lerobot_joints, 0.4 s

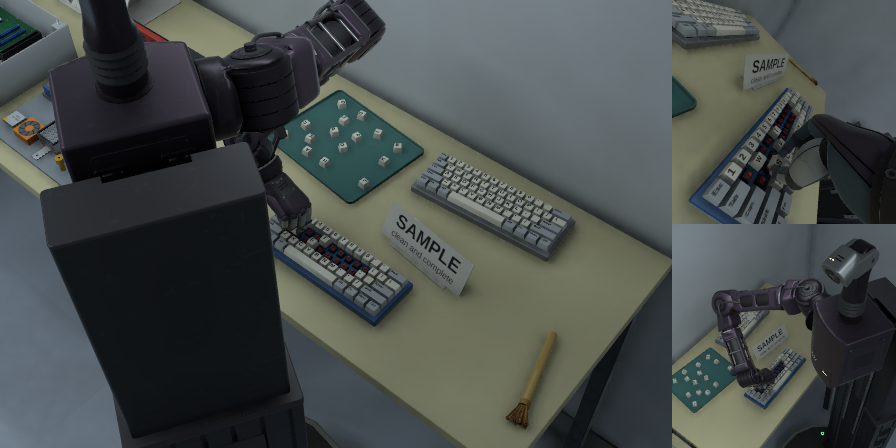R joints 68 44 -130 113 -103 74 45, 220 -230 53, 0 0 -100, -86 -51 0, 4, tips 13 28 104, 13 51 105, 6 37 55, -9 35 48, -18 34 44. Torso joints 809. Base. Camera -781 -10 1260, 62 -18 -76, -31 -95 -2
{"j1.pos": 67.6, "j2.pos": 43.7, "j3.pos": -129.9, "j4.pos": 112.5, "j5.pos": -102.6, "j6.pos": 73.6, "j7.pos": 45.5, "grip.pos": 5, "thumb_x.pos": 12.9, "thumb_y.pos": 27.6, "thumb_z.pos": 104.0, "index_x.pos": 13.1, "index_y.pos": 51.0, "index_z.pos": 104.9, "middle_x.pos": 5.7, "middle_y.pos": 37.3, "middle_z.pos": 54.5, "ring_x.pos": -8.6, "ring_y.pos": 35.4, "ring_z.pos": 48.2, "little_x.pos": -18.3, "little_y.pos": 34.4, "little_z.pos": 43.6, "t1.pos": 808.9, "forward.pos": 0.0, "left.pos": 0.0, "turn_left.pos": 0.0}

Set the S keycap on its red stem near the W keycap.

{"j1.pos": 66.4, "j2.pos": 43.0, "j3.pos": -129.8, "j4.pos": 110.5, "j5.pos": -103.0, "j6.pos": 72.8, "j7.pos": 44.7, "grip.pos": 0, "thumb_x.pos": 13.5, "thumb_y.pos": 33.5, "thumb_z.pos": 102.4, "index_x.pos": 13.8, "index_y.pos": 45.4, "index_z.pos": 103.5, "middle_x.pos": 5.7, "middle_y.pos": 37.3, "middle_z.pos": 54.4, "ring_x.pos": -8.9, "ring_y.pos": 34.7, "ring_z.pos": 49.0, "little_x.pos": -18.1, "little_y.pos": 34.5, "little_z.pos": 43.4, "t1.pos": 808.9, "forward.pos": -0.1, "left.pos": 0.0, "turn_left.pos": 0.0}
